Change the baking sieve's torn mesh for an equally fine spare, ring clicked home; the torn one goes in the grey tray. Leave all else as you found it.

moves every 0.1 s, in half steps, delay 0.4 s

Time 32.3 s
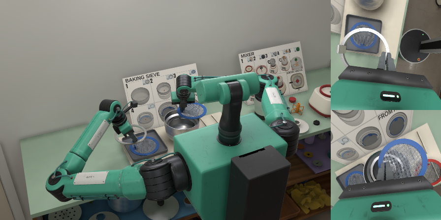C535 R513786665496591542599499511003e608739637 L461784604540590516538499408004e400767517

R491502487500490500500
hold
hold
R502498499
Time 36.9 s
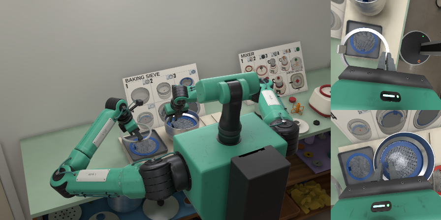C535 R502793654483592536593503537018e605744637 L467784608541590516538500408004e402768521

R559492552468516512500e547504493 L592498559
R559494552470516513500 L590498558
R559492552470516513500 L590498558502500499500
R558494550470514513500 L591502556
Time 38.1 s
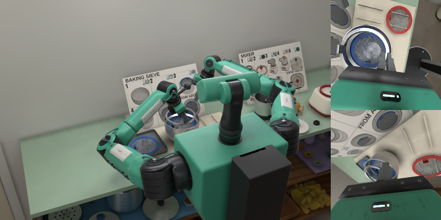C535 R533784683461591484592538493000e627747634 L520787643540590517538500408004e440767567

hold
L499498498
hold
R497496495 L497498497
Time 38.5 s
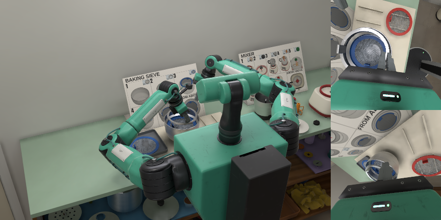C535 R533784683461591484592538493000e627746634 L521787643541590517538500408004e441767567

R495496495
L497498497
R499496498
hold
hold
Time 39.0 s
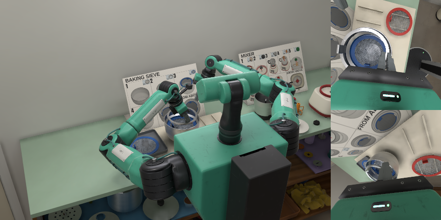C535 R533784683461591484592538493000e627746634 L521787644541590517538500408004e441768567

L499504496
R495498495 L499512496
R480500489 L497524497500498500500
R463504482 L497534497
R441508473 L497538497
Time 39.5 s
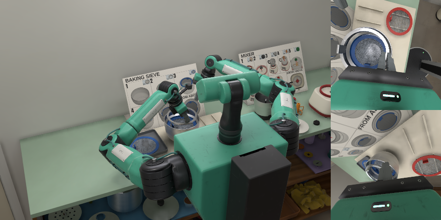C535 R532784683461591484592538493000e627746634 L521787644541590517538500408004e441768567

R422512466e446506509 L499534498
R417516462e440504509 L499526498
R424520466e443510506 L499520498
R445526474500500500500e454514503 L499512498
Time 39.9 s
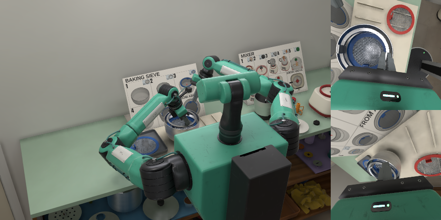C535 R528785681461591484592538493000e624747634 L520793643540590517539500408004e441770565

R463530482 L500508498
R480526489
R490522491
R497512495
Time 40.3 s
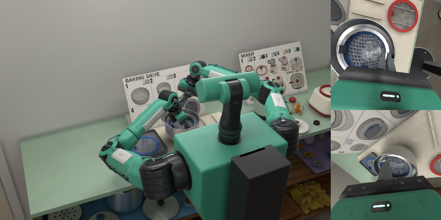C535 R510789673462591484592538493000e611749636 L520800643540590517539500408004e441774564

R500504498
R500500498
hold
hold
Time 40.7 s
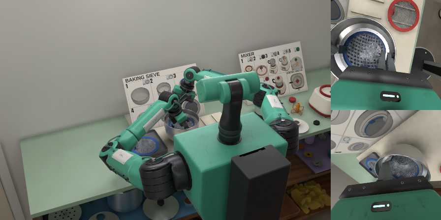C535 R506795672462591484592538493000e609751635 L520801644540590517539500408004e441774564

R500500498 L499500496
R500504498 L499502496
R500508498 L499504498
R499512496 L499508498
R499516498 L499512498
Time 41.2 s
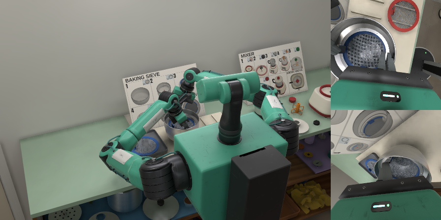C535 R506796672461591484592538493000e609752635 L520800643540590517539500408004e441774563

R499522498 L499514498
R499522496 L499516498
R501526496
L500518498
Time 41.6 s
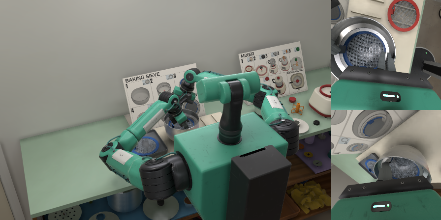C535 R506796672461591484592538493000e609752635 L520801643540590517539500408004e441774563

hold
R499520498 L499514498
R499514498 L499510498
R499500498 L499504498
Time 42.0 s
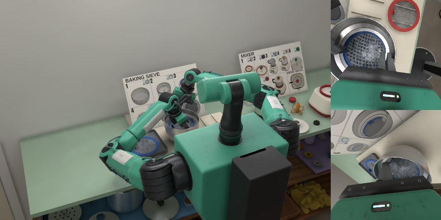C535 R506797672460591485592539493000e609753635 L520801643541590518539501408004e441774563

R500484498 L499498498
R508456500 L499492498
R522434503 L499488496
R548436514e528468503 L501486494
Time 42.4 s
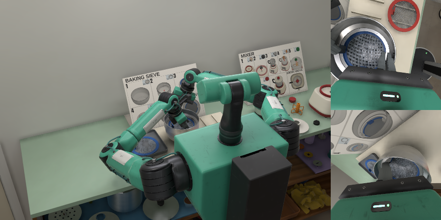C535 R506797672461591484592538493000e609753635 L520801643541590518539500408004e441774563

R568452524e541472500 L501486496
R556468523 L500490498
R531484510
R510492502
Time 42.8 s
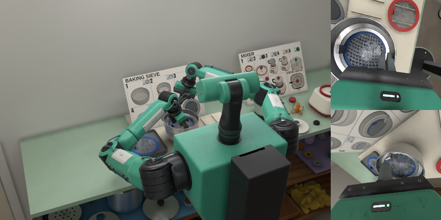C535 R509787673461591484592538493000e611749636 L520800643541590517539499408004e441774564

hold
hold
hold
hold
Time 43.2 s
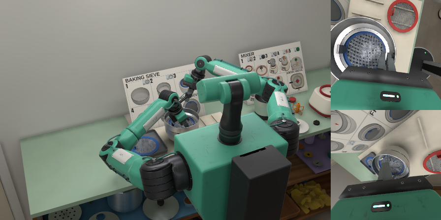C535 R520782677461591484592538493000e618745636 L520799643540590517539500408004e441773564

hold
L499500498
L499504498
L499506498
L499506498
hold
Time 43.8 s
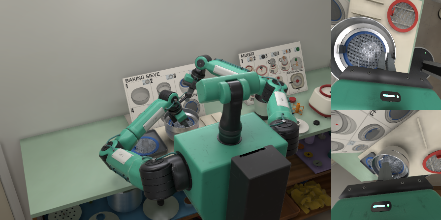C535 R520782677462591484592538493000e619745635 L520799643540590517539500408004e441773564

L499500498500500500510
hold
hold
hold
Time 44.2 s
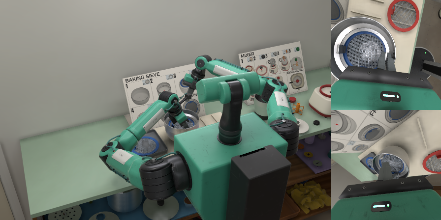C535 R520782677462591484592538493000e619745635 L520801643540590517539500408004e441774564

R501498496500500500540 L500496498
R510494492500500500540 L500488498
R522488485500500500540 L499476498
R542478473500500500540 L499456496
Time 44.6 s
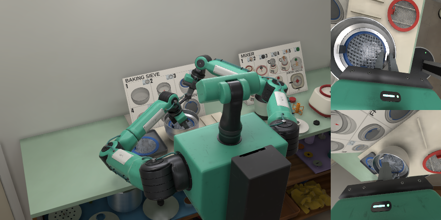C535 R520782677462591484592538493000e619745636 L520801643540590517539499408014e441774564

R563470464500500500530 L496438491
R577462456 L486430480
R587460452 L473430468
R587460452e582484469 L457436450
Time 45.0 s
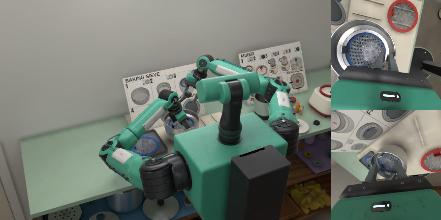C535 R525779675462591484592538493071e625745634 L520796643540590517539500408014e441771565

R580462454e574480469 L444442436500500500540e449492466
R563468462 L436448428500500500540
R544478472 L438454426500500500540
R524486486 L445460439500500500540
